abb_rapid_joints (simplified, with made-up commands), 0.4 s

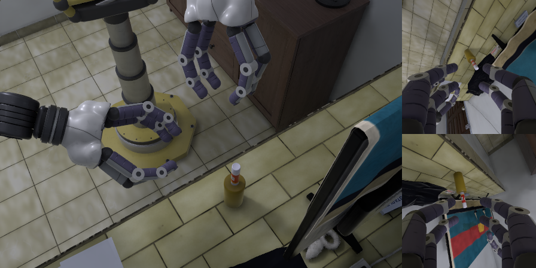R joints 90 34 -78 86 -64 46 75, 858 9 235, 26 84 -48, -89 39 21, 67, tips 29 -49 235, 29 43 235, -29 43 235, -29 -44 235. L joints 143 25 -126 90 -61 64 91, 806 180 343, 44 -9 -89, 71 64 29, 68, tips 29 50 235, 29 -43 235, -29 -43 235, -29 43 235. Torso joints 571. Camera 1326 -27 1003, -53 14 -84, 32 95 -4
T_ROB_R: MoveAbsJ [90.5,34.3,-78.2,86.5,-64.4,45.6,74.8], v10, fine, tool0;
T_ROB_R: g_MoveTo 66.6;
T_ROB_R: Set_thumb [29.5,-49.2,234.8];
T_ROB_R: Set_index [29.5,43.1,234.8];
T_ROB_R: Set_middle [-29.5,43.1,234.8];
T_ROB_R: Set_ring [-29.5,-44.0,234.8];
T_ROB_L: MoveAbsJ [142.9,25.0,-125.6,90.3,-60.7,64.5,91.5], v10, fine, tool0;
T_ROB_L: g_MoveTo 68.1;
T_ROB_L: Set_thumb [29.5,50.2,235.0];
T_ROB_L: Set_index [29.5,-43.5,234.8];
T_ROB_L: Set_middle [-29.5,-43.5,234.8];
T_ROB_L: Set_ring [-29.5,43.3,234.8];
Set_torso [571.4];

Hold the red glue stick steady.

T_ROB_R: MoveAbsJ [77.1,28.4,-68.8,81.2,-61.7,35.2,50.7], v200, fine, tool0;
T_ROB_R: g_MoveTo 44.2;
T_ROB_R: Set_thumb [29.5,-34.3,231.5];
T_ROB_R: Set_index [29.5,25.0,230.4];
T_ROB_R: Set_middle [-29.5,25.0,230.4];
T_ROB_R: Set_ring [-29.5,-25.3,230.4];
T_ROB_L: MoveAbsJ [138.0,22.8,-126.0,86.1,-68.0,56.6,121.2], v200, fine, tool0;
T_ROB_L: g_MoveTo 57.4;
T_ROB_L: Set_thumb [29.5,41.5,235.0];
T_ROB_L: Set_index [29.5,-41.8,234.8];
T_ROB_L: Set_middle [-29.5,-41.8,234.8];
T_ROB_L: Set_ring [-29.5,41.6,234.8];
